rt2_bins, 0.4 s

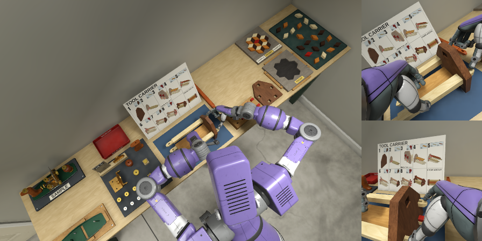R 502 -258 108, 3 64 -77, 100 -4 0, 61, tips 14 -5 124, 14 98 125, 6 44 74, -10 40 66. L 453 -104 132, -8 -11 -99, -99 10 7, 37, tips 15 -20 124, 23 -73 125, 6 -73 125, -10 -40 66. Base. Camera 178 108 1349, 33 -16 -93, -61 -79 -8

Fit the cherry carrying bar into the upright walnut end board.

0 128 123 131 122 127 127 93 129 128 128 128 128 128 128 128 128 128 128 128 131 131 129 129 127 124 150 128 128 128 128 128 128 129 126 128 128 128 128 128 128 128
